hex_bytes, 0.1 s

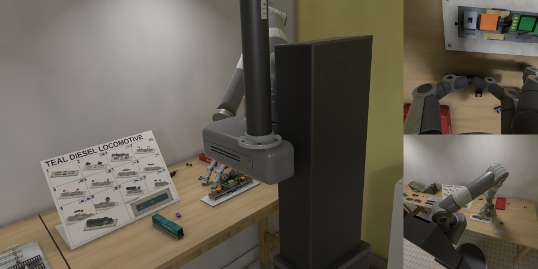R 67 588 1274, 0 100 0, -78 0 -63, 4, tips 0 -17 158, 30 114 165, 0 11 160, -30 114 166. Base. Camera 596, -3 29 96, 100 9 0

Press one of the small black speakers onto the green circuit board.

80A80C79D7FB7FF854FFF80080F8028007E48138007F37F38007EC810800800800
